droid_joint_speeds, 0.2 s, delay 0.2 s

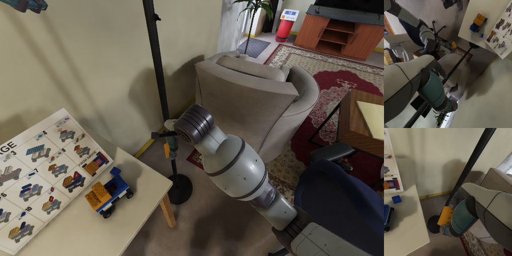R joints 43 17 -37 124 18 -96 44, 576 37 905, -10 20 -97, 99 14 -8, 37, tips 21 18 153, 21 96 154, 9 56 78. L joints 21 131 19 121 -42 43 58, 613 270 1408, 90 -3 -44, 36 63 69, 53, tips 22 -8 153, 21 -108 154, 9 -54 93. Torso joints 496. Base. Head -6 49. Camera 183 -8 1460, 66 -7 -75, -10 -99 0

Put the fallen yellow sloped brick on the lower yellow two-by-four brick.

[0.22, -0.13, -0.45, 0.00, 0.01, -0.04, 0.02, 0.82, -0.007, -0.002, -0.004, 0.000, 0.000, 0.000, 0.000, 0.000, 0.000, -0.01, 0.00, 0.00, 0.00, 0.00, 0.00, 0.00, 0.55, 0.000, 0.000, 0.000, 0.000, 0.000, 0.000, 0.000, 0.000, 0.000, 0.001, 0.000, 0.000, 0.00, 0.00, 0.00]
